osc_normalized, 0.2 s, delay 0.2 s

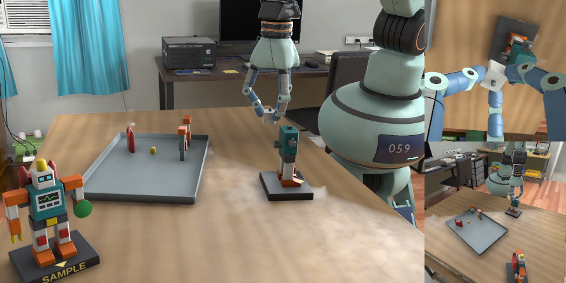R 238 -427 179, -1 0 -100, 34 94 0, 25, tips 0 -20 146, 19 10 146, -17 10 146. Base. Camera 1053 -667 423, -93 14 -35, 14 99 1

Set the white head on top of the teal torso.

[0.002, 0.060, -0.060, -0.010, -0.003, 0.079, 0.86, 0.000, -0.018, 0.012, 0.026, 0.017, 0.018, -0.030, 0.016, 0.023, 0.000, 0.000, 0.000]
